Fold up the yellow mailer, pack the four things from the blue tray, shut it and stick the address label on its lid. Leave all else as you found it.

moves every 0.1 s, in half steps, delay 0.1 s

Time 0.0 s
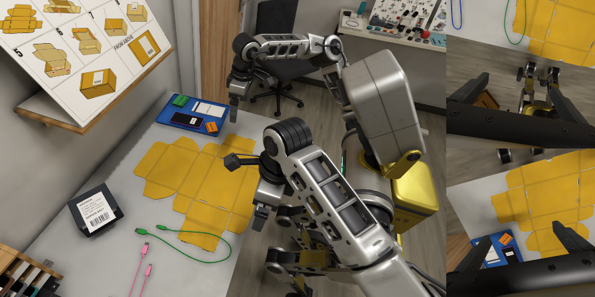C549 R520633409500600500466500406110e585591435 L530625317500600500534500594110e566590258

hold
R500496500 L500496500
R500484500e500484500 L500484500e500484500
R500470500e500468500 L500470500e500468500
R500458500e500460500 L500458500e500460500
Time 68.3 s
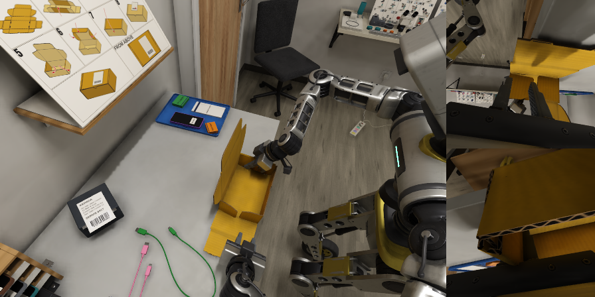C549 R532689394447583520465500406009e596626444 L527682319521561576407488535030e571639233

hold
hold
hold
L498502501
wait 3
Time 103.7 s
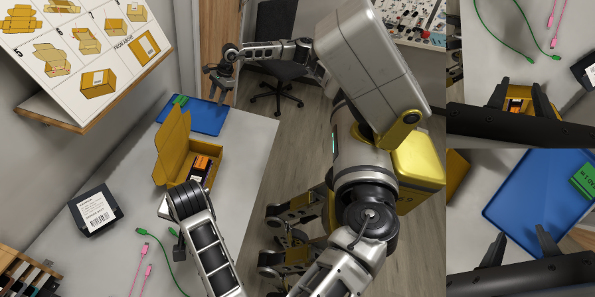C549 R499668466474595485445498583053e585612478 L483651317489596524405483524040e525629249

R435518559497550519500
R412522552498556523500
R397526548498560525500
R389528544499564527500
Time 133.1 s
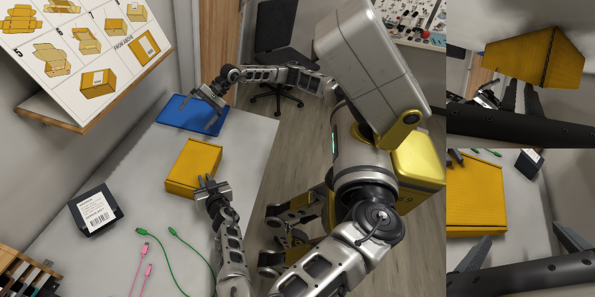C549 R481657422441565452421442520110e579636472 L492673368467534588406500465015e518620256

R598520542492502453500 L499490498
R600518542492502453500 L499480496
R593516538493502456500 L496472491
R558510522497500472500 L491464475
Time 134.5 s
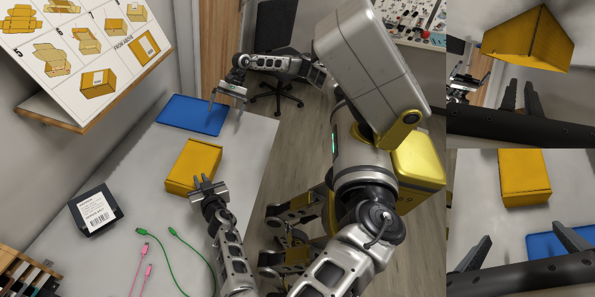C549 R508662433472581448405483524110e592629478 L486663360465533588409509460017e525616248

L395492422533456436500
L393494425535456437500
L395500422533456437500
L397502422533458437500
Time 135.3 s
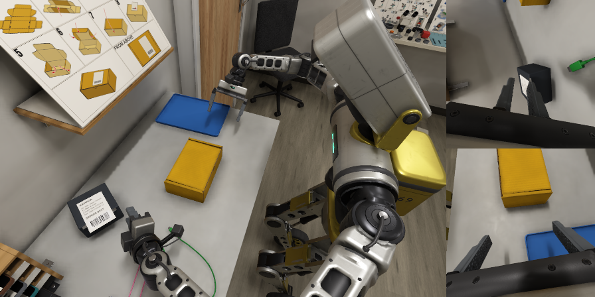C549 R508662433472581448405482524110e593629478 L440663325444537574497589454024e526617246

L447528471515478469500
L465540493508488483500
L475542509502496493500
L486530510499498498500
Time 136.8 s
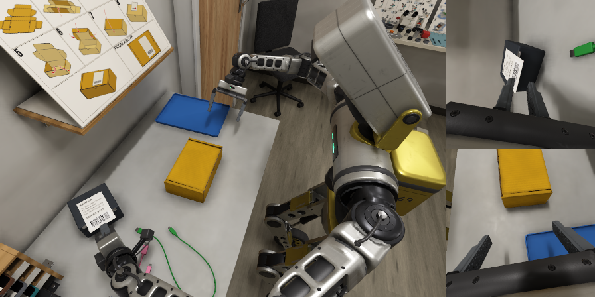C549 R508662433472581448405482524110e592629478 L425672319442542569527591467024e518620256

L478502526
L474504534500502500500
L477504529
L486502516
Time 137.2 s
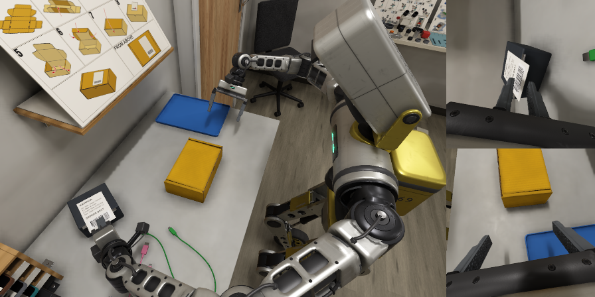C549 R508662433472581448405483524110e592629478 L420673325442542570527591467024e515621262

L495500505
hold
hold
L500500500500500500476
hold
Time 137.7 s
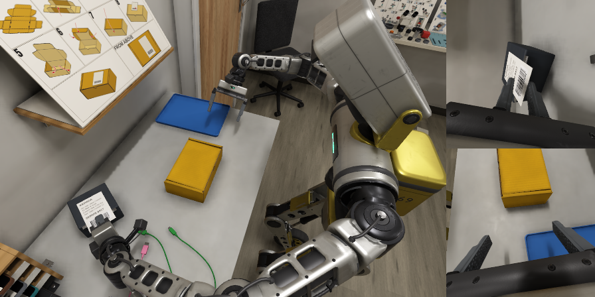C549 R508662433472581448405482524110e592629478 L419673326442542570527591467024e514622264

hold
hold
L501502498497500497500
L505484495495500495500
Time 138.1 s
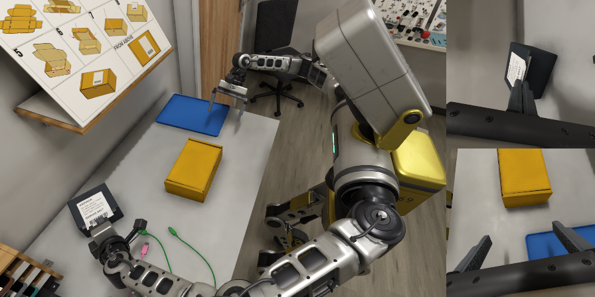C549 R508661433472581448405482524110e593629478 L419672326442541570526591468000e514622264

L508460492492502492500
L511438489487502489500
L508428492487502489500
L510432497487502489500
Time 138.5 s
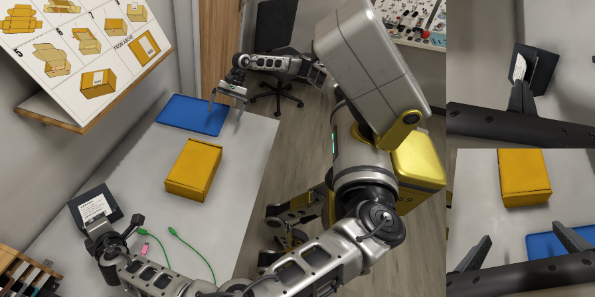C549 R508662433472581448405482524110e592629478 L421664324444548567531588463000e514611263

L516446506489504490500e505446505
L525460518495510495500e509472496
L544476540497520497500e504492493
L565486566498532499500
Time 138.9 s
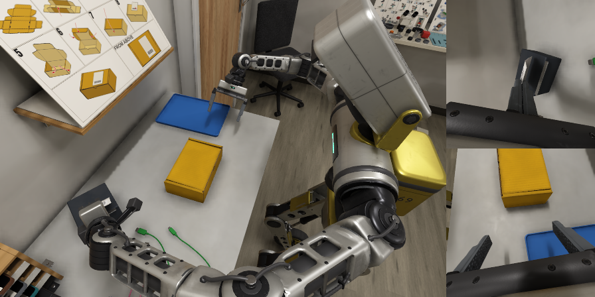C549 R508662433472581448405483524110e592629478 L424651326450556566534583455000e515599263

L582490582500540500500
L590492590500544500500
L593494593500544500500
L595492593500544500500
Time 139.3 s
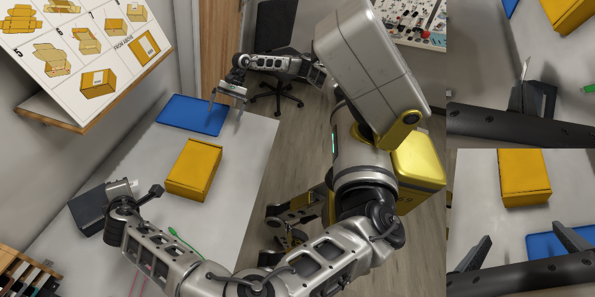C549 R508662433472581448405482524110e592629478 L441649343470558576521582446000e516598263

L594492591500544500500
L594492591502546499500
L594494589502546499500e481498544
L593494585500544500500
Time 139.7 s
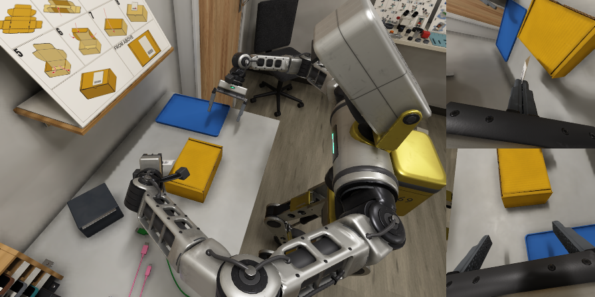C549 R508662433472581448405482524110e592629478 L462647363498557582501582443000e513598268

L580496574500538500500
L560504555499528498500
L536518536499518498500
L518534520500508500500
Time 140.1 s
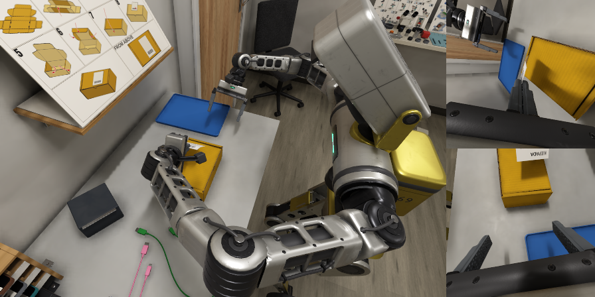C549 R508662433472581448405483524110e592629478 L480647379521558579485582444000e509598279

L508534508
L502518501
L500504500
hold
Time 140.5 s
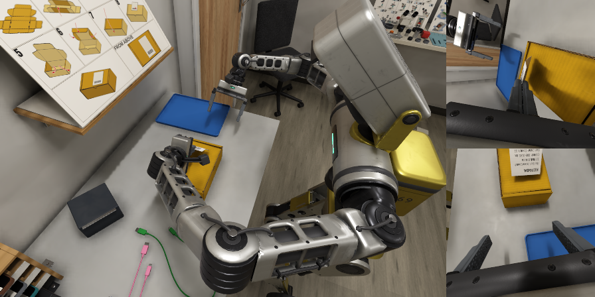C549 R508662433472581448405482524110e592629478 L482653382524558578483582445000e508601281

hold
L498516499
L497534497
L497538488
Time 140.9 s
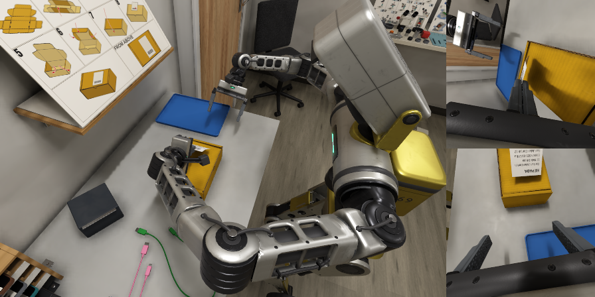C549 R508662433472581448405482524110e592629478 L482654382524558578483582445000e508602281

L495534481
R500500500 L494534479
L494538479
L493536481
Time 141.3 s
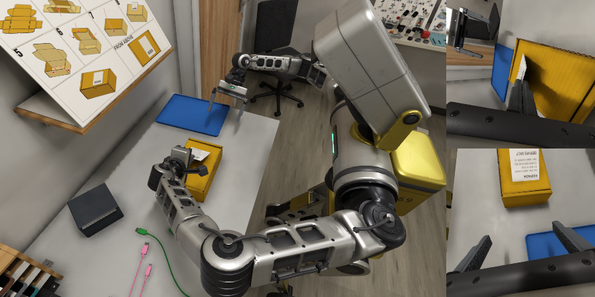C549 R508662433472581448405482524110e592629478 L481662379524557578483582445000e507607280

L494536485
L497534488
L498528492
L499516496
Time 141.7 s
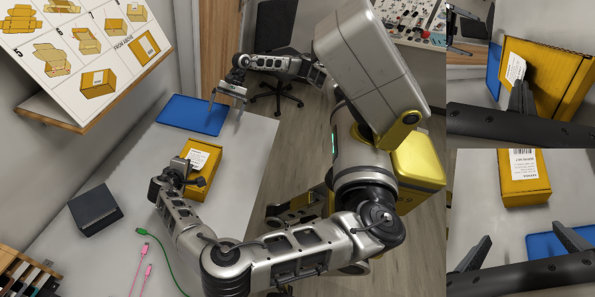C549 R508662433472581448405482524110e592629478 L480670375524558578483582445000e507612278

hold
hold
L499500498499500498514
L499496498
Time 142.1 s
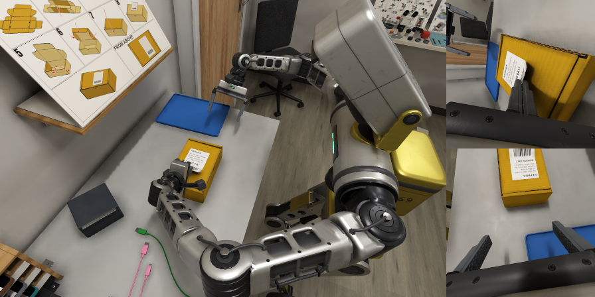C549 R508662433472581448405482524110e592629478 L480672375523557579483582446000e507613278

L500492500
L499492498
L497496488
L491498475
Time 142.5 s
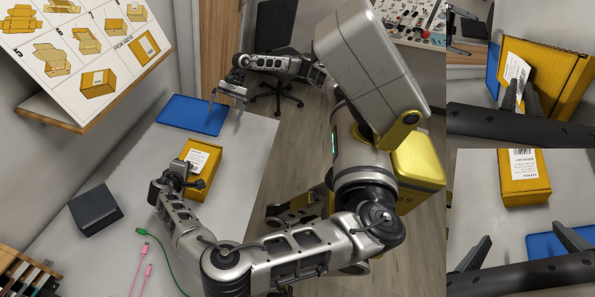C549 R508662433472581448405483524110e592629478 L480670374524557579483582445014e508613278

L489496466
L489494466498500501500e506488484
L492488477490500503500
L498482492483500505500
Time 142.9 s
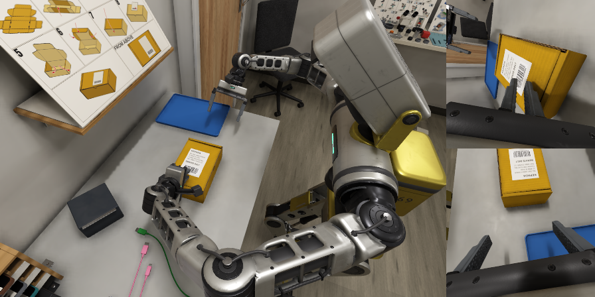C549 R508662433472581448405482524110e592630478 L478670368523558578483582445014e509612274

L502486499
L500496500496502501500
hold
hold
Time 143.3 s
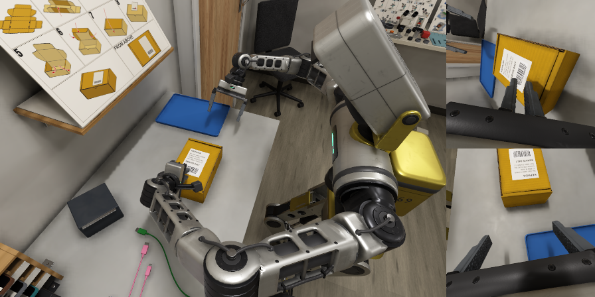C549 R508662433472581448405482524110e592630478 L477667367522564573481577439014e509606275

L502500501
hold
L508502523498500501500
L519502565494500502500
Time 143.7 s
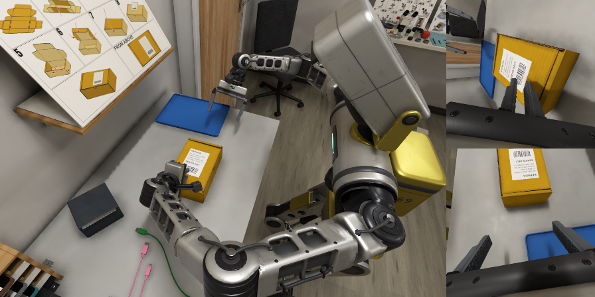C549 R508662433472581448405482524110e592630478 L477667367523564573481577439014e509606275

L529504596492500502500
L531508603
L526514590
L519516565
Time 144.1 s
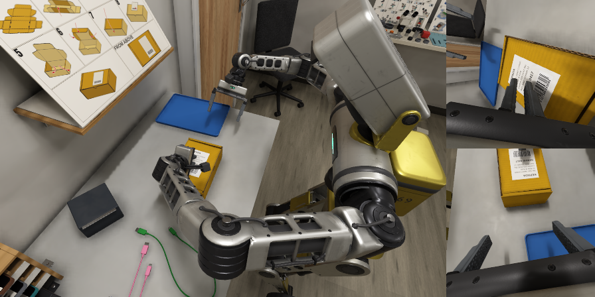C549 R508662433472581448405483524110e592630478 L483668385522567571480574436014e506605289

L512518536
L504522514
L499518502
L500510500
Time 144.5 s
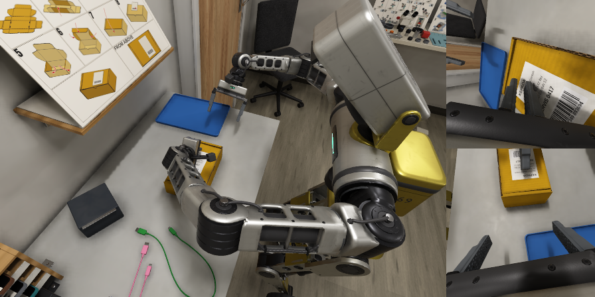C549 R508662433472581448405482524110e592630478 L486672394522567571480574436014e505607297

L500502500
L500488500
L494484479
L483490444e505488455
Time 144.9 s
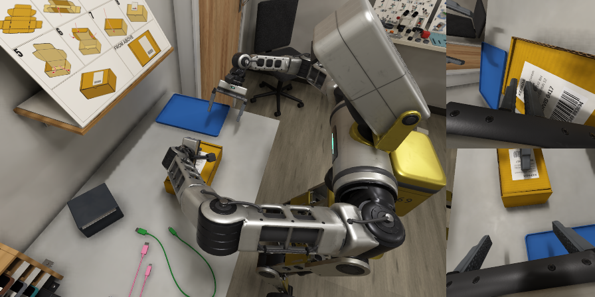C549 R508662433472581448405483524110e592630478 L486672394522567571480574436014e505607297

L482504439e504500453
L491518467e501510479
L498522494
L499512502
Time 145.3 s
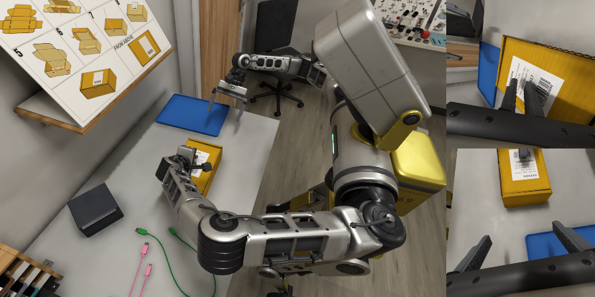C549 R508662433472581448405482524110e592629478 L483672384522567571480574436014e505607289

L501502502
L501488502
L493482481
L483488444
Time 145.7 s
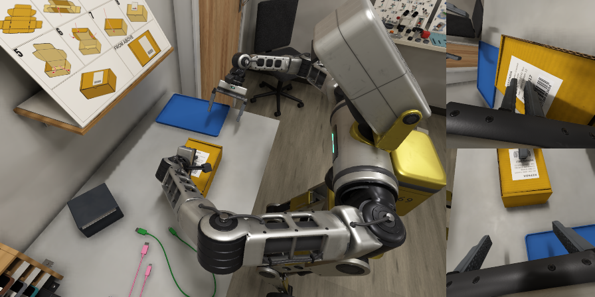C549 R508662433472581448405483524110e592629478 L483672385522567571480574436014e505606289

L481506437
L489520468
L499522496
hold
